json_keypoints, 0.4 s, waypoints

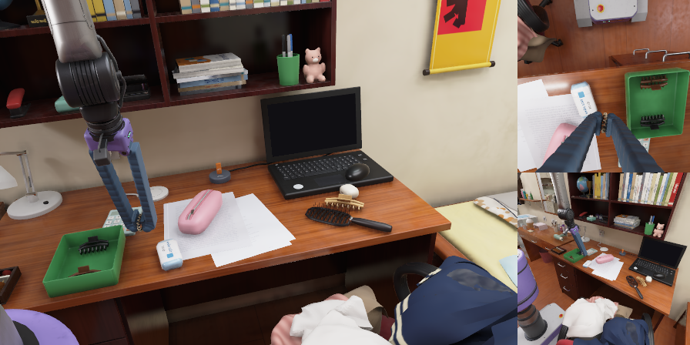R 600 -123 120, 36 0 -93, 21 97 8, 7. Camera -253 -280 621, 88 -16 -44, -21 -97 -7
{"arm": {"points": [556.2, -123.6, 231.6, 597.0, -136.2, 118.7, 602.5, -110.3, 120.9]}}

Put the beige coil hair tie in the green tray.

{"arm": {"points": [552.8, -13.5, 217.7, 590.1, -11.3, 103.2, 590.1, 9.1, 105.4]}}
